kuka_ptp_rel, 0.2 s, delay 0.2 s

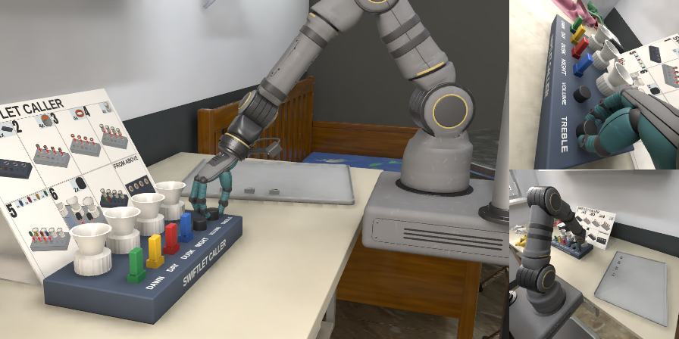R joints -18 26 -1 118 82 21 -108, 460 194 57, 1 1 -100, 64 77 2, 18, tips 13 23 104, 20 54 105, 5 54 105. Torso joints 532. Base. Camera 68 1139 395, 30 -92 -24, -95 -31 1

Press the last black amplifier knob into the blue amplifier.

PTP_REL {A1 0.06, A2 0.31, A3 0.17, A4 -0.16, A5 0.30, A6 -0.14, A7 -0.29}
GRIP(20.8)
SET_thumb({thumb_x -0.8, thumb_y -22.7, thumb_z 7.2})
SET_index({index_x 2.0, index_y 13.6, index_z 3.9})
SET_middle({middle_x 0.5, middle_y 12.1, middle_z 4.0})
